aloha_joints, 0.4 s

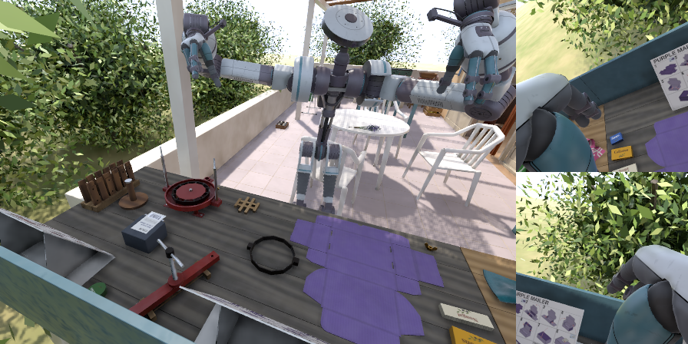R joints -2 95 38 103 97 -51 35, 658 -515 627, 34 41 -84, 94 -19 29, 85, tips 21 -14 152, 22 129 153, 8 54 93. L joints 102 42 -48 103 65 -109 47, 693 202 634, 0 0 -100, -100 0 0, 119, tips 21 14 152, 30 -130 154, 6 -130 154. Torso joints 540. Base. Camera 1426 -255 743, -86 -9 -49, -13 99 4
[1.775, 0.727, -0.834, 1.803, 1.131, -1.896, 0.817, 1.00, 0.021, 0.014, 0.152, 0.030, -0.130, 0.154, 0.006, -0.130, 0.154, -0.027, 1.650, 0.664, 1.794, 1.697, -0.898, 0.606, 0.72, 0.021, -0.014, 0.152, 0.022, 0.129, 0.153, 0.008, 0.054, 0.093, 0.540, 0.000, 0.000, 0.000]

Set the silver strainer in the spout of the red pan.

[1.775, 0.727, -0.834, 1.803, 1.131, -1.897, 0.817, 1.00, 0.021, 0.014, 0.152, 0.030, -0.130, 0.154, 0.006, -0.130, 0.154, -0.074, 1.458, 0.708, 1.709, 1.632, -0.876, 0.523, 0.72, 0.021, -0.014, 0.152, 0.022, 0.129, 0.153, 0.008, 0.054, 0.094, 0.540, 0.000, 0.000, 0.000]
